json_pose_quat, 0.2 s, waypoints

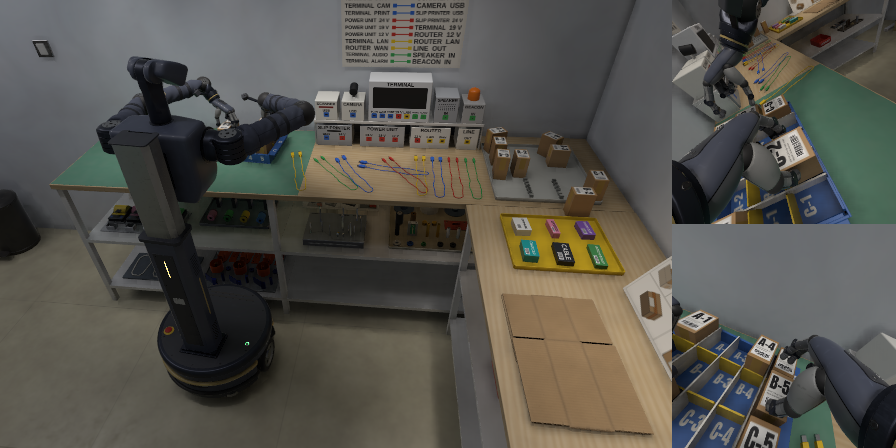R 684 -115 161, 17 27 -95, 98 0 17, 66, tips 15 7 125, 24 87 126, 6 88 125, -10 40 66, -21 39 59. L 600 58 151, -25 -2 -97, 0 100 -2, 48, tips 16 -15 124, 24 -78 125, 6 -77 125, -10 -43 56, -22 -42 51. Base. Camera -1180 -889 1091, 76 18 -62, 21 -98 -3
{"right": {"position": [0.684, -0.115, 0.161], "rotation": [0.035, -0.689, -0.706, -0.157], "gripper": 0.066, "thumb": [0.015, 0.007, 0.125], "index": [0.024, 0.087, 0.126], "middle": [0.006, 0.088, 0.125], "ring": [-0.010, 0.040, 0.066], "little": [-0.021, 0.039, 0.059]}, "left": {"position": [0.600, 0.058, 0.151], "rotation": [0.128, -0.002, -0.992, 0.008], "gripper": 0.048, "thumb": [0.016, -0.015, 0.124], "index": [0.024, -0.078, 0.125], "middle": [0.006, -0.077, 0.125], "ring": [-0.010, -0.043, 0.056], "little": [-0.022, -0.042, 0.051]}, "base": [0.000, 0.000, 0.000]}

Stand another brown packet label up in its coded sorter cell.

{"right": {"gripper": 0.067, "thumb": [0.015, 0.005, 0.125], "index": [0.024, 0.088, 0.126], "ring": [-0.010, 0.040, 0.067]}, "left": {"position": [0.601, 0.057, 0.144], "rotation": [0.128, -0.002, -0.992, 0.007], "gripper": 0.033, "thumb": [0.018, -0.040, 0.119], "index": [0.023, -0.065, 0.123], "middle": [0.006, -0.066, 0.122], "little": [-0.021, -0.041, 0.052]}}
